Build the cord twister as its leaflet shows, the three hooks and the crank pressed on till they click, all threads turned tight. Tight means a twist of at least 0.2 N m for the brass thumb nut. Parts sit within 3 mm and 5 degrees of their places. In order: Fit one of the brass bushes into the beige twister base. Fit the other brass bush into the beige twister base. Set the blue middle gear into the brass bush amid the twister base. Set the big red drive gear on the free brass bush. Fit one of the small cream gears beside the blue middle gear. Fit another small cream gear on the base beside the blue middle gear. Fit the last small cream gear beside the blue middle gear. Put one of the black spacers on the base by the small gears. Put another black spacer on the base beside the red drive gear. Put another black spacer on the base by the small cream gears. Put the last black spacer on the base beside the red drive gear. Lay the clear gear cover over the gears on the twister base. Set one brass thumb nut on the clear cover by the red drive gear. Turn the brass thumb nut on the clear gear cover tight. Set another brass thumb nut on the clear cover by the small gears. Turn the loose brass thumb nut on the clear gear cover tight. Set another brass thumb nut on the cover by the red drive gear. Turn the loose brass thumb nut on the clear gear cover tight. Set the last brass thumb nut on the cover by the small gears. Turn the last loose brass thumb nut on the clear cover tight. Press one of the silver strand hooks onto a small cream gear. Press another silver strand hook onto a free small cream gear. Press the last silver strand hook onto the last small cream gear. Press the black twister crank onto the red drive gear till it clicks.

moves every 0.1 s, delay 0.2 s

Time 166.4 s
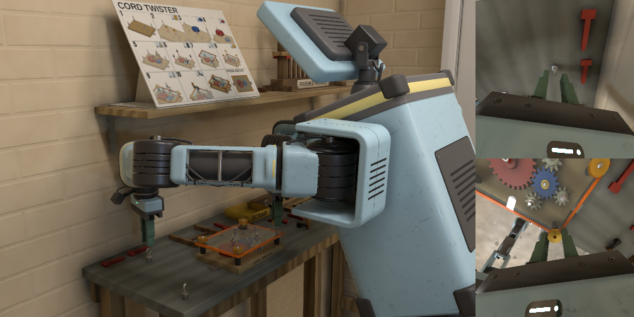C512 R528618576500600499490501599026e573555637 L438623556500600499448501586024e460552485

hold
hold
R500504500
R500508500
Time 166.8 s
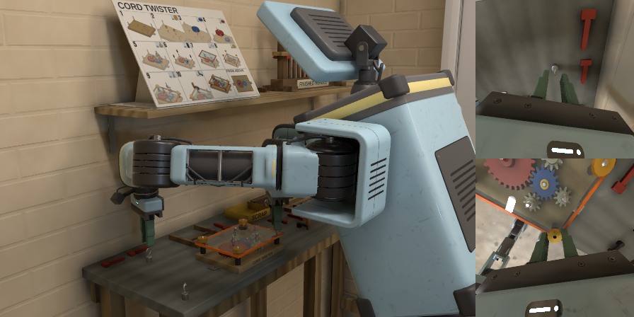C512 R528620576500600499490501599026e573557637 L438623556500600499448501586024e460552485

R500506500
hold
hold
R500501500500500500511
hold
